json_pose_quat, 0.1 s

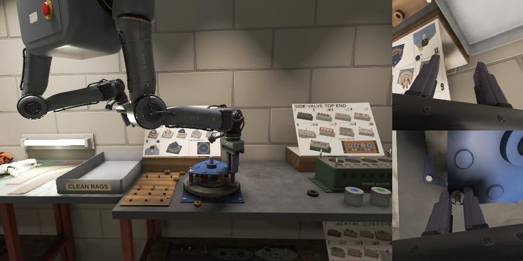R 384 -386 108, 2 -1 -100, 57 82 0, 21. L 365 198 259, 32 -5 -95, 14 99 0, 52. Base. Camera -397 -722 419, 82 54 -18, 55 -84 -2
{"right": {"position": [0.384, -0.386, 0.108], "rotation": [0.011, 0.299, 0.954, -0.002], "gripper": 0.021}, "left": {"position": [0.365, 0.198, 0.259], "rotation": [0.164, 0.070, 0.984, -0.013], "gripper": 0.052}, "base": [0.000, 0.000, 0.000]}

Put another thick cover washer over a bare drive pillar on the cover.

{"right": {"gripper": 0.036}}
